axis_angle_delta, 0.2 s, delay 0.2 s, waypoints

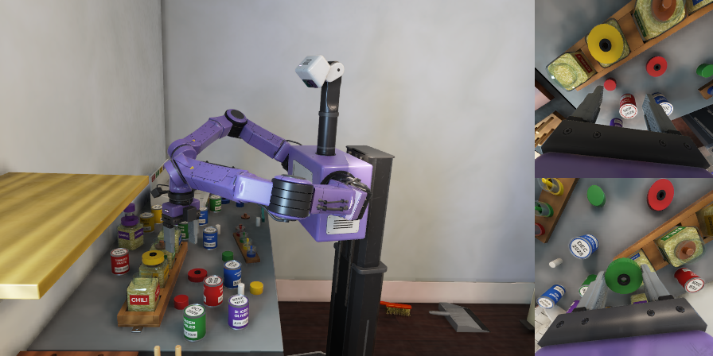R 516 -85 160, -1 -1 -100, 59 81 -1, 58. L 529 165 164, 1 0 -100, -80 -61 0, 70. Base. Camera 548 1180 627, -24 -94 -26, -97 24 4

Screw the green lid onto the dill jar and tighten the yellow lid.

right position: 5.7 8.8 -0.2; rotation: 0.04 -0.01 1.00 20.0; gripper: 4.9
left position: -9.1 3.2 0.0; rotation: 0.02 0.10 0.99 6.6
base: 0.0 0.0 0.1
